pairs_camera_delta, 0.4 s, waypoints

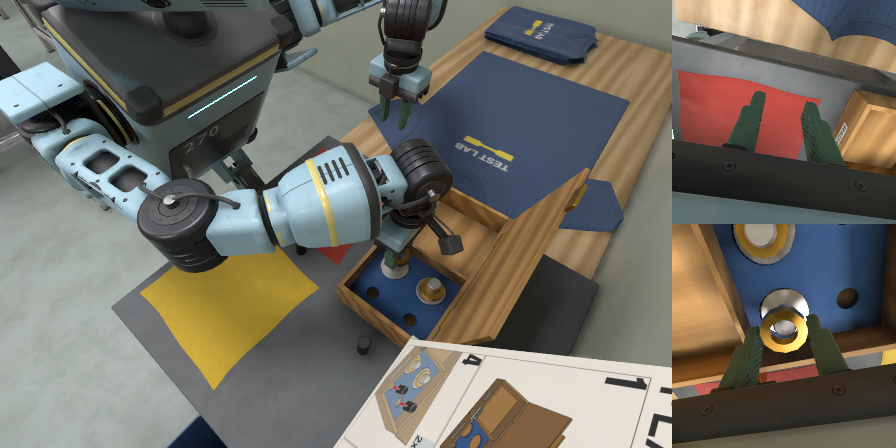R 116 52 626, 2 58 81, -65 63 -43, 43. L 124 -227 733, 2 58 82, 76 52 -39, 36. Base. Camera 1464, -2 -58 -81

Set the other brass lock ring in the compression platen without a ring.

R: position x=-1 y=+6 z=+8 grip=-10 | L: position x=+0 y=+0 z=+0 | base forward=+0 left=+0 turn_left=+0.0
